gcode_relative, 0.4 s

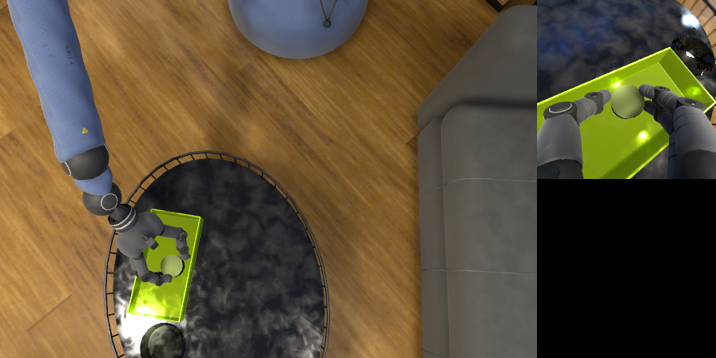R 1096 -275 421, 47 45 -75, 78 -62 11, 49, tips 0 -37 177, 15 29 176, -15 40 179. Camera 1108 -35 1479, -23 -2 -97, -8 100 0

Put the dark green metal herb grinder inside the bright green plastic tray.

G91 G1 X0.0 Y0.0 Z0.0 A0.0 B0.0 C0.0 S66.0
M100 (thumb) 0.0 -5.8 0.0
M100 (index) 0.0 11.1 1.3
M100 (middle) 0.0 2.4 -1.0
